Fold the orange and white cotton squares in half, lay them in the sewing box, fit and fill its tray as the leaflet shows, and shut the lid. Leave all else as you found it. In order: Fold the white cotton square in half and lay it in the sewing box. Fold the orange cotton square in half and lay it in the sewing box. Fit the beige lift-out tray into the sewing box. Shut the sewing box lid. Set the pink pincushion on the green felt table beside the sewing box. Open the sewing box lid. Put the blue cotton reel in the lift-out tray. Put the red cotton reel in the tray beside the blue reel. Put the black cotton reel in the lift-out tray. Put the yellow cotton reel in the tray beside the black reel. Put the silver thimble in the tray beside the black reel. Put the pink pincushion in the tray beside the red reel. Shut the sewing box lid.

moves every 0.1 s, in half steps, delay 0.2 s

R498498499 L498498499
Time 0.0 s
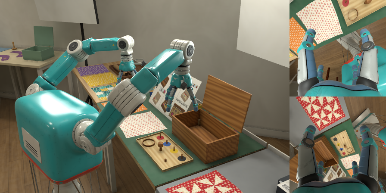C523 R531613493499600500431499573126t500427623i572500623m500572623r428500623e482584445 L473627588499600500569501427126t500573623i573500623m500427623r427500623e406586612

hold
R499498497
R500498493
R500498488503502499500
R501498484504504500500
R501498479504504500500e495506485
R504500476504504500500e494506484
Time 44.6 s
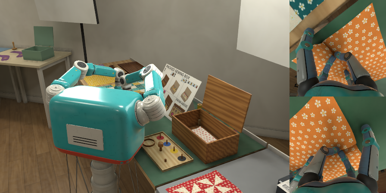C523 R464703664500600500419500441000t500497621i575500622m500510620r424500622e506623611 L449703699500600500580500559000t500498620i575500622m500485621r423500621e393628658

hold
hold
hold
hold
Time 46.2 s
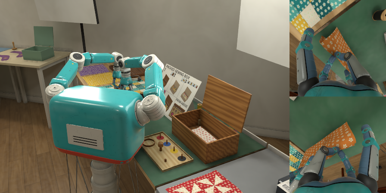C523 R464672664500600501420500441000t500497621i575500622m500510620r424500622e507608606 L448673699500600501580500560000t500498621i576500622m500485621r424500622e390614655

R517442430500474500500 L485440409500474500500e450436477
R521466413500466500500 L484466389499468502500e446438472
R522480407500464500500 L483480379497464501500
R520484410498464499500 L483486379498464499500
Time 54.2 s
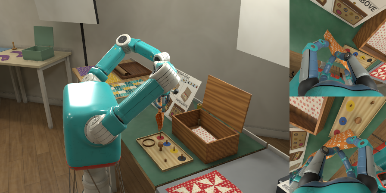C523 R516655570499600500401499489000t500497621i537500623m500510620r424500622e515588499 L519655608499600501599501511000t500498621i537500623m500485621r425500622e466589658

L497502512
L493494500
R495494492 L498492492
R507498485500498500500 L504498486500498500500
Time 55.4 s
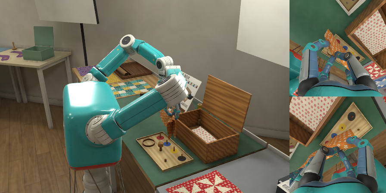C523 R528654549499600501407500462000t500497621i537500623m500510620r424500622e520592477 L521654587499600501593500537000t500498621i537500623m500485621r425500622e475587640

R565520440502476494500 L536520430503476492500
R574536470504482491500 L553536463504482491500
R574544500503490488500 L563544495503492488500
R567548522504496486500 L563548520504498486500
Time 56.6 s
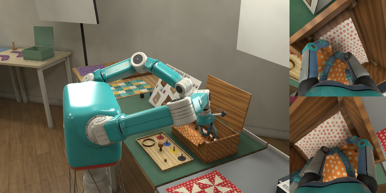C523 R572680541520597511422523441000t500497621i537500623m500509620r424500622e528611471 L556680576520597511578477558000t500498621i537500623m500485621r425500622e490606613

R532546513508500481500 L533544515509500482500
R528540516509500482500 L527540513508500481500
R529532514508500484500 L528530516506500483500e507526500
R529520514506500487500 L529522514506500487500e508534503
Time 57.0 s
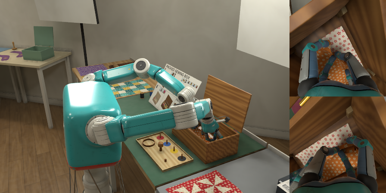C523 R581691545533593516426536443000t500497621i537500623m500509620r424500622e531617475 L565691580533593516574464556000t500498621i537500623m500485620r425500622e493614612

R531516515505500489500 L531518515505500489500e509534497
R526510512504500491500 L526510512504500491500
R511504505 L511502505
L502498501
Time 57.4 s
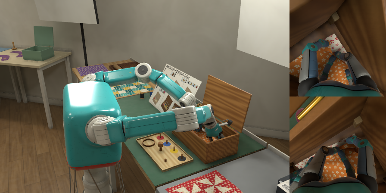C523 R588696548541589520430545445000t500497621i537500623m500509620r424500622e533622478 L572696583541589520571455555000t500498621i537500623m500485620r425500622e495621612

hold
hold
hold
Lt500498497m500501500
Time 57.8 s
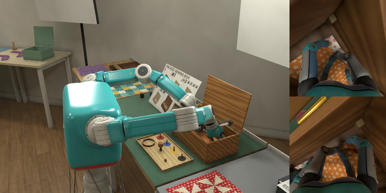C523 R589696549542588520430546445000t500497621i537500623m500509620r424500622e533623479 L573696583542588520570454554000t500498621i537500623m500485620r425500622e495622611

Lt500505501m500493503
hold
Lt500505500
Lt500505501
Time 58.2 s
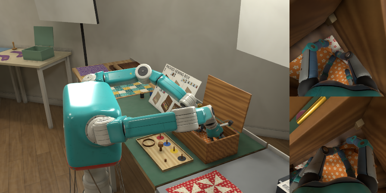C523 R589696549542588520430546445000t500497621i537500623m500509620r424500622e533623479 L573696583542588520570454554004t500500621i537500623m500483622r425500622e495622611

Lt500505500
Lt500505500
Lt500505500
Lt500505499
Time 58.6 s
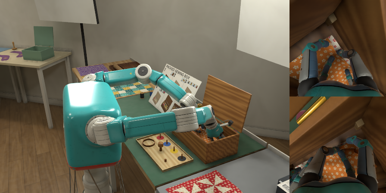C523 R589696549542588520430546445000t500496621i537500623m500509620r424500622e533623479 L573696583542588520570454554014t500506622i537500623m500479623r425500622e495622611

Lt500506500
Lt500507501
Lt500509502
Rt500496500m500505502 Lt500508502
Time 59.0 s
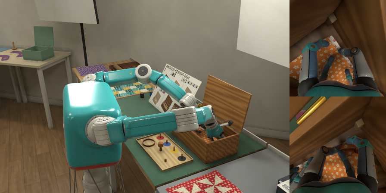C523 R589696549542588520430546445000t500497621i537500623m500509620r424500622e533623479 L573696583542588520570454554019t500511621i537500623m500479623r425500622e495622611

hold
Rt500496499
Rt500494500m500505501
Rt500493501m500505501
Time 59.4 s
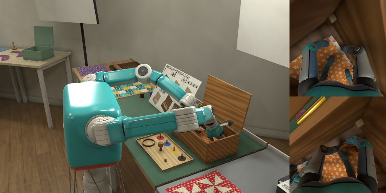C523 R589696549542588520430546445005t500494621i537500623m500512621r424500622e533623479 L573696583542588520570454554029t500521623i537500623m500479623r425500622e495622611

Rt500492502m500505501
Rt500491502m500505501
Rt500491502m500505501
Rt500494501
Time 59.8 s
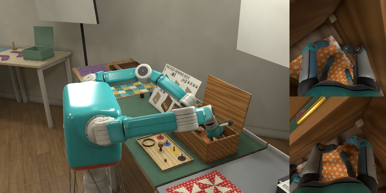C523 R589696549542588520430546445018t500486622i537500623m500517622r424500622e533623479 L573696583542588520570454554029t500521623i537500623m500479623r425500622e495622611

hold
hold
hold
R494470498497500508500 L494468498497500508500
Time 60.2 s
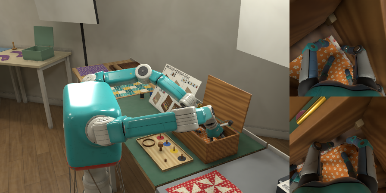C523 R589696549542588520430546445029t500479623i537500623m500521623r424500622e533623479 L573696583542588520570454554029t500521623i537500623m500479623r425500622e495622611

R489444495493500515500 L489440495492500516500
R481424492490500520500 L479422491490500520500
R474418488489500524500 L472416489489500524500
R471418486489500524500 L468414487490500527500
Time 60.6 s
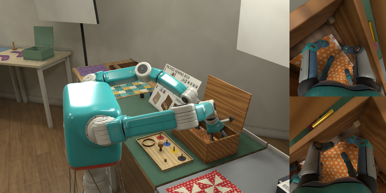C523 R588689548536592517427539444030t500478623i537500623m500522623r424500622e532620479 L571688583535592517573462556029t500521623i537500623m500479623r425500622e495620612

R467420485489500524500 L467418485489500524500
R467424485490496522500 L465428492490500520500
R468432487491486518500 L461444506493500515500
R463444488493464510500 L453466529496500509500
